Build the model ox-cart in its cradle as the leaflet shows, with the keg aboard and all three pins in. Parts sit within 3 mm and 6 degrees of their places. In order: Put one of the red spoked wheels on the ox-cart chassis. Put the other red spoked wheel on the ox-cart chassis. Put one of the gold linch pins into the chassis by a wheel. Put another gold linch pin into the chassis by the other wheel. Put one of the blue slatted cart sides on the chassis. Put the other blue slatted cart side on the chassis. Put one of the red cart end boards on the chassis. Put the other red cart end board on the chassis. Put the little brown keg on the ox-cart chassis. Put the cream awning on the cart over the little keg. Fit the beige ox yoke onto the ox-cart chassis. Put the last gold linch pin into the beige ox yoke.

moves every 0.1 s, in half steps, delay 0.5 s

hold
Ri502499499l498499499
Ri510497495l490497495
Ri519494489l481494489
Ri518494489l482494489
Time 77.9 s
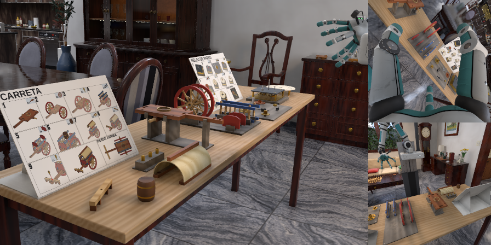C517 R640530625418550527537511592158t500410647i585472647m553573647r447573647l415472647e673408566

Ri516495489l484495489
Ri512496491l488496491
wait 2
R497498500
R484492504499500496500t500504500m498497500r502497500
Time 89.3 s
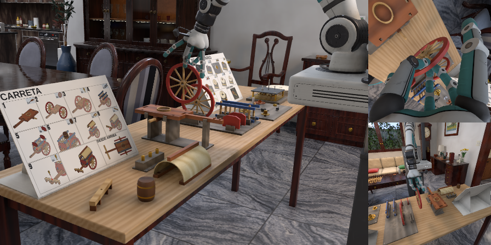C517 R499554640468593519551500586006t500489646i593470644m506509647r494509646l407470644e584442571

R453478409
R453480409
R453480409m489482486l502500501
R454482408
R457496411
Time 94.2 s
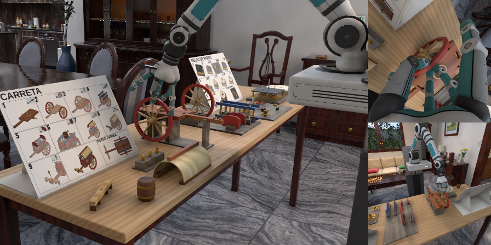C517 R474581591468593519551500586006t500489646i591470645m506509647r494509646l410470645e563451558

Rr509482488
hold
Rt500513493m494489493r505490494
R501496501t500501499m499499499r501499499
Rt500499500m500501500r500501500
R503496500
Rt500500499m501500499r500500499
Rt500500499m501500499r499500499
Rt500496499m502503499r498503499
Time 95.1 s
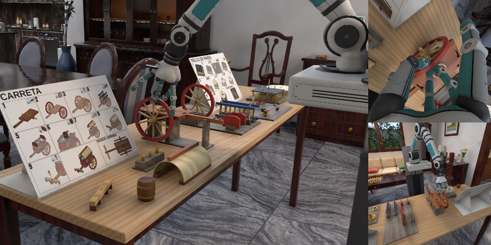C517 R474581592468593519551500586006t500488646i591470645m506509647r493509647l410470645e563450558

Rt500493500i511497494m505507500r495506500l489497494
R504490501i513496492m504506500r496506500l487496492
R507474499t500497500i511496492l488496492
R514462506i511496491m501501500l491497493
R525458526t500501500i511496490l490497492
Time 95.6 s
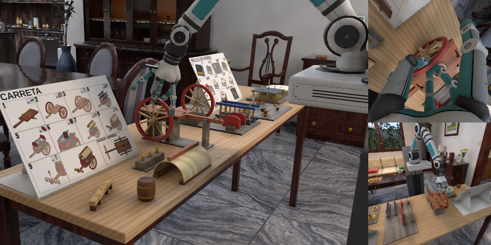C517 R474581592468593519551500586011t500486647i591470645m508510647r492510647l410470645e563450558

R535464553503500500500l492497493
R543480573504500501500i506498494
R549492584504502501500i504499496
R550496588504502501500l497499497
R552498590
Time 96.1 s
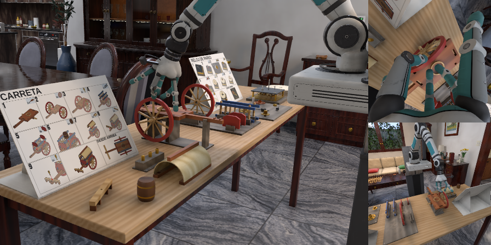C517 R475576592468593519551500586025t500479646i603466638m512516646r488516646l396466637e566448557

R552498590503500500500
R550496588
R550496588501502501500
R550498588
R550498588
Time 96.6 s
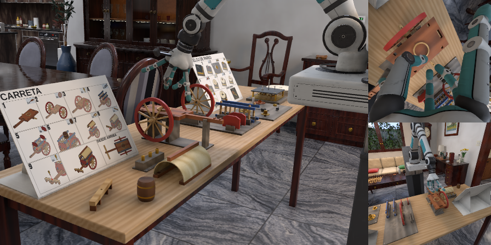C517 R487571612467592522551498586024t500480646i608465633m512516646r488517646l390464632e574444563

R549498590500500500500
R550498588499500499500
R550498588496500499500
R549498587
R547500582499500499500
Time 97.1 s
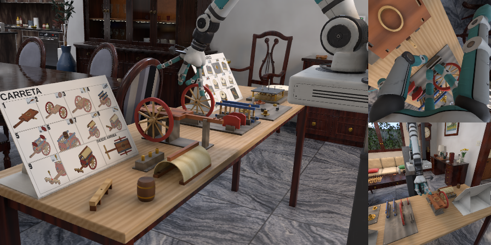C517 R500571636467591523552497586024t500480646i608465633m512516646r488517646l389463630e579445573

R543504575497500497500
R536508563
R524516541499500501500
R513514521500500500500
R507506507
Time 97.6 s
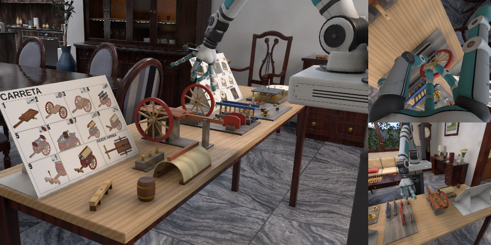C517 R513571661467592521551499586024t500480646i608465633m512516646r488517646l389463630e583450585

hold
hold
hold
hold
R500498497
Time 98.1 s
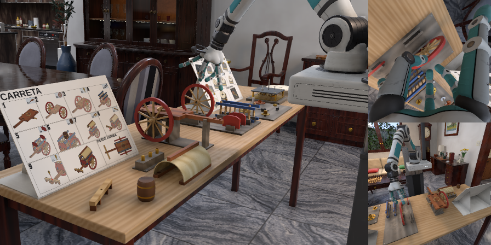C517 R521575676468593519551500586024t500480646i608465633m512516646r488517646l389463630e585456594

R499498496
hold
hold
hold
R500508500
R499520501
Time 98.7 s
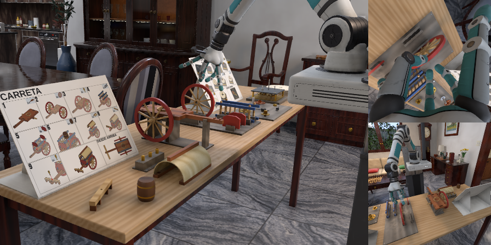C517 R521575676468593519551500586024t500480646i608465633m512516646r488517646l389463630e585456594

R499524501
R499522501
R499520499
R499516499
R500508500
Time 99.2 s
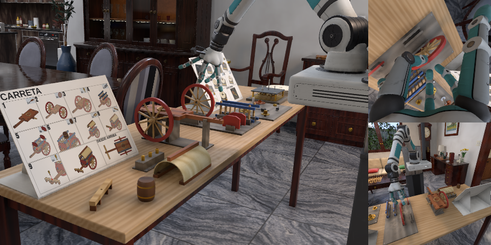C517 R521576676468593519551500586024t500480646i608465633m512516646r488517646l389463630e584456594

hold
hold
Rt500501500i505499496m499499500r501499500l499500499
Rt500504500m497497500r503496500
Rt500504500
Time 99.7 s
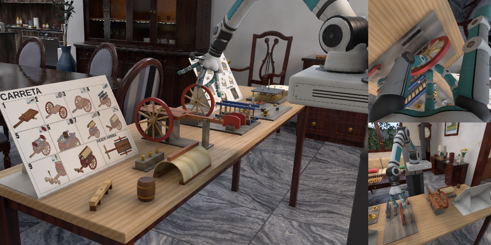C517 R520582676468593519551500586024t500480646i608465633m512516646r488517646l389463630e582459597

Rt500504500i503499497m497496500r503496500
Rt500504500m498496500r503496500
Rt500504500m498496500r503496500
Rt500505500m497496500r503496500
Rt500499500m497496500
Rt500504497m497497497r503496497
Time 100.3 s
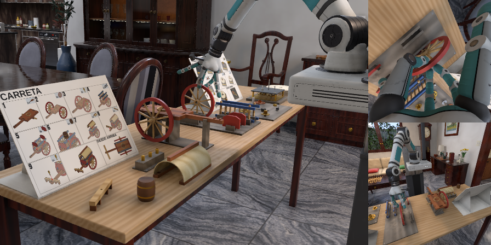C517 R520582676468593519551500586017t500484646i611464631m510514646r490513647l390464632e582460597

Rt500514491i499500501m493491492r507490492l500501500
Rt500522486i496501503m490486488r511485488l503501503
Rt500523485i493502505m489484488r512484487l505502505
R501494499t500521485i494502505r511484487l506502504
R501478499i494502505m490484488l506502504
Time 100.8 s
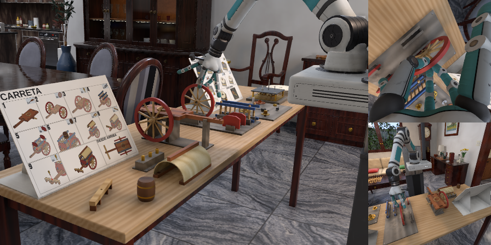C517 R520582676468593519551500586010t500486647i611464631m507510648r493510648l390464632e582460597

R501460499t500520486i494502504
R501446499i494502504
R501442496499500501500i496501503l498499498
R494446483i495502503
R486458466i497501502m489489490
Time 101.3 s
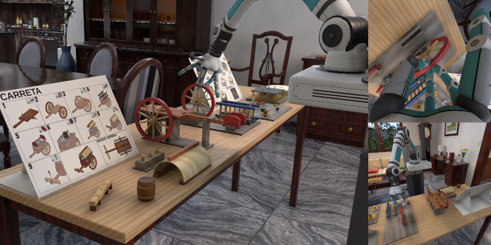C517 R520581676468593519551500586006t500489645i605466636m506509646r494509646l398467638e582460597

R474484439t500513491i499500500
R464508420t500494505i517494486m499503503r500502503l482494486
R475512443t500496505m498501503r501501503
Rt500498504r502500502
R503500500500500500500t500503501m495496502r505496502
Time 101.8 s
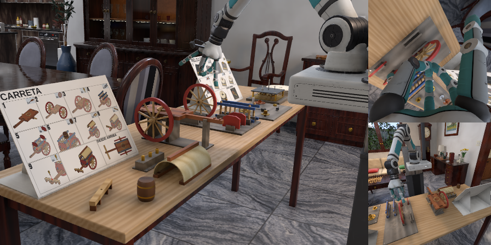C517 R519568674467593519551501586000t500496642i596469642m506505644r494505644l405469643e585453592

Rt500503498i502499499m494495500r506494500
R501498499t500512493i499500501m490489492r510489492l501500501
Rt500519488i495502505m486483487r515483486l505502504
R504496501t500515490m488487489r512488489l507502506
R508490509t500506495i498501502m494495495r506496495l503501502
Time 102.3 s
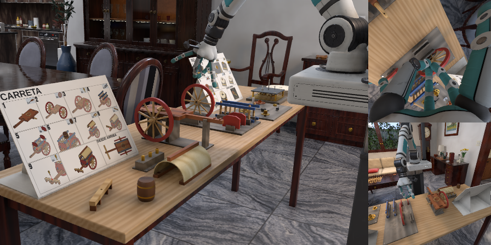C517 R513568662468593519551500586002t500492647i611464630m507506648r493507648l389464631e583449585

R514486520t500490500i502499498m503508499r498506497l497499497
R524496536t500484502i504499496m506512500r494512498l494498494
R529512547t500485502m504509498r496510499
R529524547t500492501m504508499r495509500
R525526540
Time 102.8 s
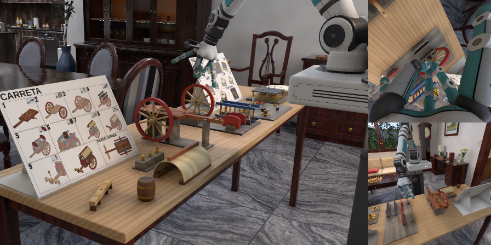C517 R513568662468593519551500586000t500495645i609465633m506504649r494504649l393465634e584449585

R515524524m501502500r499502500l499500500
R508520509t500501500
R504510501
hold
R501498499
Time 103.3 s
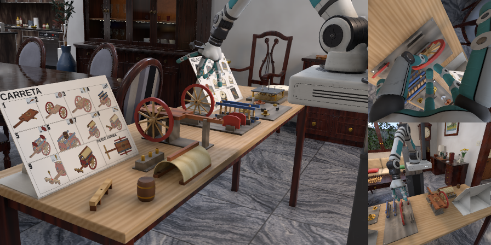C517 R520571673468593519551501586022t500480646i612464629m511515647r489515646l388463629e585452591

hold
R500500500
R500510500
R497520500
R496522501
R497522500
R500520500
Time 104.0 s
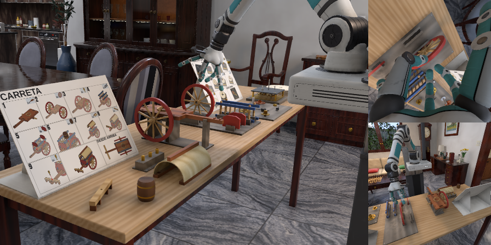C517 R521575675468593519551500586024t500480646i612464629m511516647r488517647l387463629e585455594

R499514501501498501500
R500508500
hold
hold
Rm500499500
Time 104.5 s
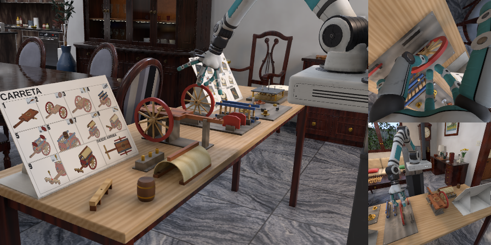C517 R520580676468593519551500586024t500480646i612464629m511516647r488517647l387463629e583459597

Rt500504500m498497500r502497500
Rm497496500r503496500
Rt500505500m497496500r503496500
Rt500505500m497496500r503496500
Rt500505500m497496500r503496500
Rt500505500m497495500r503495500
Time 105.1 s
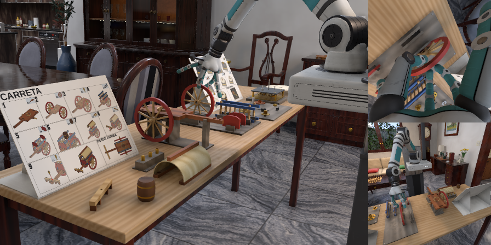C517 R520582676467593519551500586023t500481646i612464629m511515647r488517647l387463629e582460597

Rt500499500m500499499r503495500
R501498499t500506496i499500501m496494496r503495496
Rt500516490i497501503m491488491r508489491l503501503
Rt500524484i495501504m487483487r511485487l506502506
R501484499t500523484i494502505m488483487r512484487l507502506
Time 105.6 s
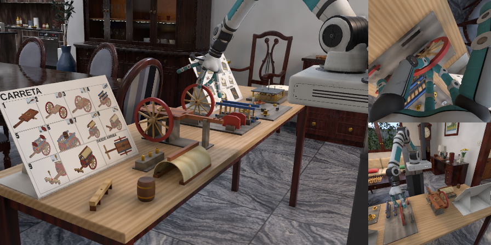C517 R520582676467593519551500586010t500487647i612464629m508511648r492511647l387463629e582460597

R501464499i494502505l507502506
R501448499i494502505l506502505
R503442497i494502504l506502505
R496444487i494502504
R488450473i494502504m489482487
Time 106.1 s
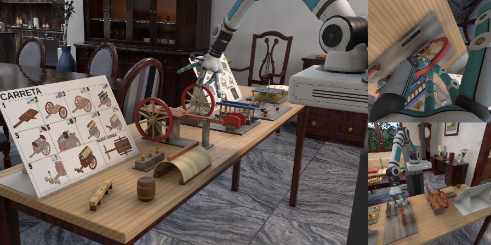C517 R520582676467593519551500586006t500489646i610464631m506509647r493509646l390464632e582460597

R476474447i493502504
R465504422i493502504r511483487
R458522409i493502504
R457524408
R460526408i496501502
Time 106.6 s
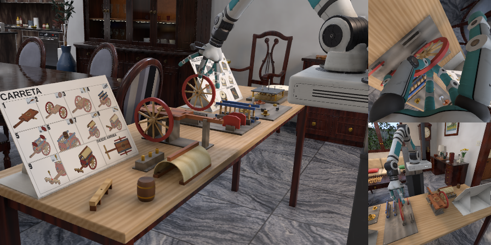C517 R519570675467592519551500586006t500489646i601467638m506509646r494509646l399467639e585454592

R461526412
R463528416499500499500
R465530422
R475530440
R483526463
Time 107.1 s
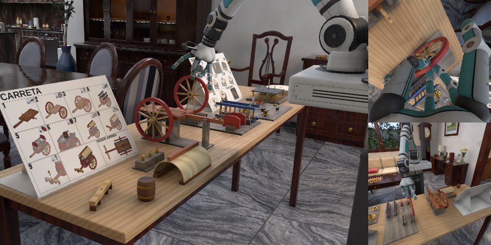C517 R509571655467593519551500586006t500489646i591470644m506509647r494509646l400467640e582449583

R493516482
hold
hold
R503498500m490482486
hold
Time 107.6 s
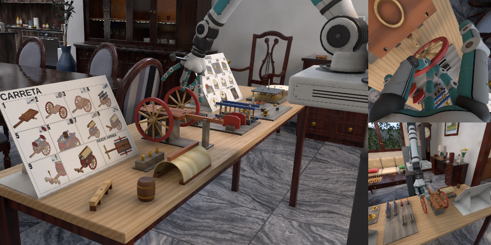C517 R499579633468593519551500586006t500489646i589471645m506509647r494509646l400467640e575449576

hold
R503498503
hold
hold
hold
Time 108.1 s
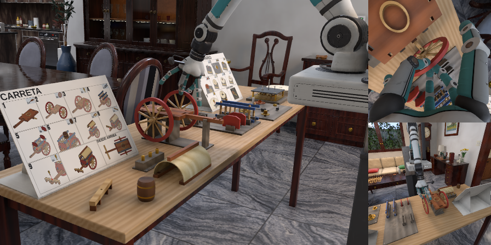C517 R498581631468593519551500586006t500489646i589471645m506509647r494509646l400467640e574449576

R501498499
R499498499503500500500
R499498499m491482487r510483486
R497498494
R497496491500502500500
R496496490
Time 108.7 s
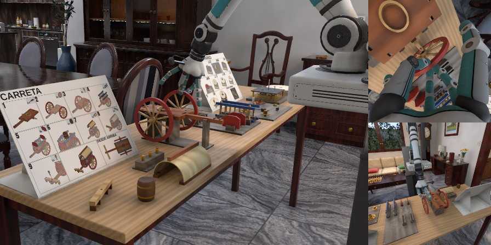C517 R498582631468593519551500586006t500489646i589471645m506509646r494509646l400467640e574449576

R496498490
R496498490
R496498490
R497498491
R499498490
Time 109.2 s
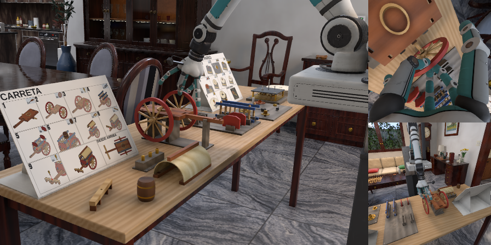C517 R497581630468593520551499586006t500489646i589471645m506509646r494509646l400467640e573449575

R499498490
R496498490
R496498490
R496498490r509483488
R496498490
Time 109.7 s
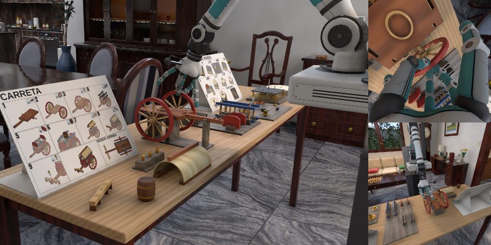C517 R495581628469593520552499586006t500489646i589471645m506509646r494509646l400467640e572449574

R496498490
R496498490
R503498503
hold
hold
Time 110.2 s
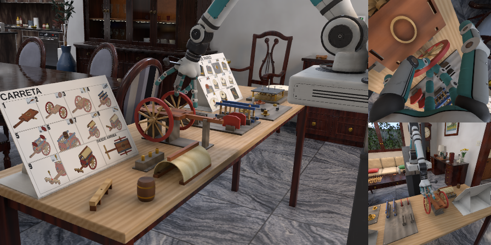C517 R494581625469593521552498586006t500488646i589471645m506508646r494509645l400467640e572449572

hold
hold
R501498499t500523484m492483488r508483489
R504498501
R508498509
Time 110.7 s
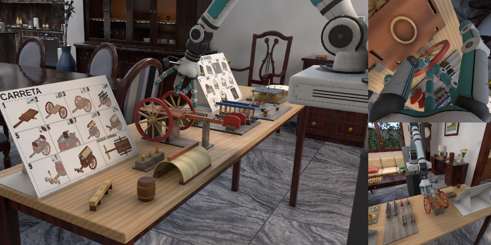C517 R494581625469593521552498586006t500488646i589471645m507508646r494509645l400467640e571449572

R513498516
R513498518
R510498513
R506498506
hold
hold
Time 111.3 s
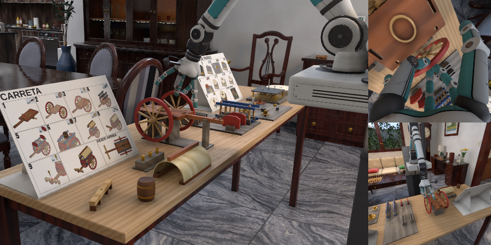C517 R494581626469593520552499586006t500488646i589471645m507508646r494509646l400467640e572449573

R506498506499500501500r507483488
R508498511494500503500
R508498511493500504500
R510498510494502503500
R510498510496502504500
R507498510496500504500
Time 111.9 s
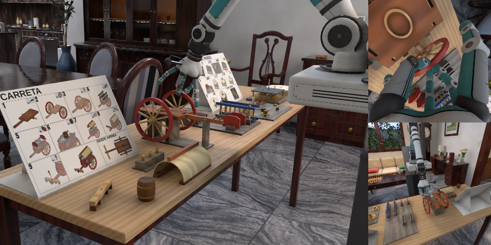C517 R496581628469593520551499586006t500488646i589471645m507508646r494509646l400467640e572449574

hold
R503498503499500501500
hold
hold
Rt501524483m492483489r506483488
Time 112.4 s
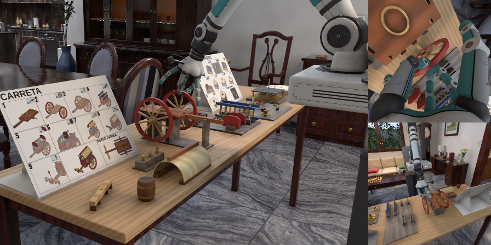C517 R498581631465593516552505585006t500488646i589471645m507508646r494508646l400467640e574450577

R503496497
R501496496499500501500
R500498494
R497498491
R497498489
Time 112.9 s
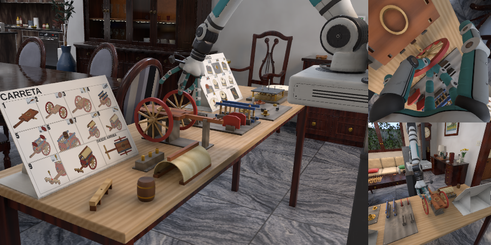C517 R498581632465593514552506585006t500488646i589471645m507508646r494508646l400467640e574450577

R497498489
R496498490
R496498490
R497498491
R499498490
